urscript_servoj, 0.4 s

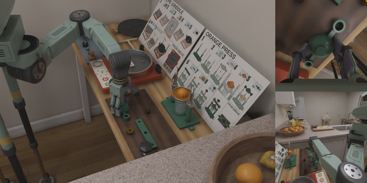R joints -61 94 87 131 85 90 -31, 584 -30 28, 0 0 -100, -63 -78 0, 69. Torso joints 608. Base. Camera 529 -994 947, 10 75 -65, 99 -12 1
servoj([-1.0665, 1.6320, 1.5159, 2.2925, 1.4840, 1.5713, -0.5473])
rq_move(109)
set_torso([0.608])
set_base([0.000, 0.000, 0.0000])

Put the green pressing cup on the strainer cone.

rq_move(130)
